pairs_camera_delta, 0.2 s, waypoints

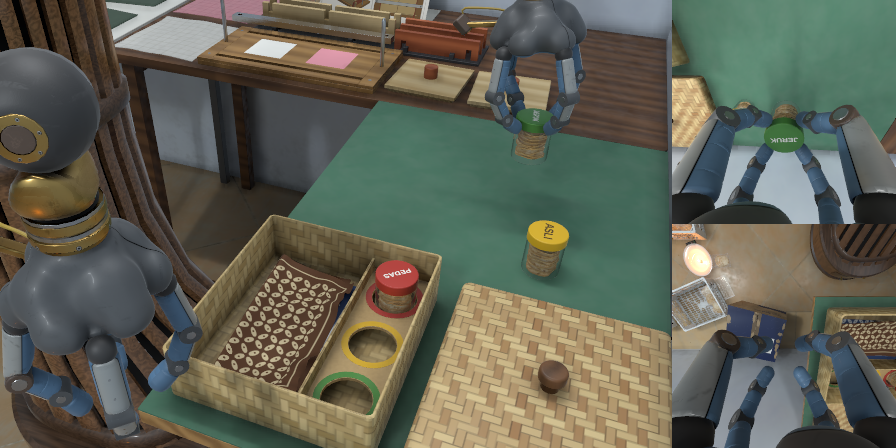R -200 150 601, 0 80 60, 92 -23 31, 50, tips 0 -35 179, 35 0 179, 0 35 179, -35 0 179. L 306 -164 998, 12 87 49, -38 -41 83, 53, tips 0 37 179, 36 0 178, 0 -36 178, -37 0 178. Base. Camera 648, 0 -80 -60

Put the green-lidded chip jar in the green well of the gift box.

R: position x=+0 y=+0 z=+0 rotation rx=+0.0 ry=+0.1 rz=-0.1 grip=-1 thumb thumb_x=+0 thumb_y=+0 thumb_z=+0 index index_x=+0 index_y=+0 index_z=+0 middle middle_x=+0 middle_y=+0 middle_z=+0 ring ring_x=+0 ring_y=+0 ring_z=+0 | L: position x=-32 y=+26 z=-36 rotation rx=-0.1 ry=+0.1 rz=+0.1 grip=-15 thumb thumb_x=+0 thumb_y=-10 thumb_z=-4 index index_x=-11 index_y=+0 index_z=-4 middle middle_x=-2 middle_y=+13 middle_z=-5 ring ring_x=+12 ring_y=+1 ring_z=-5
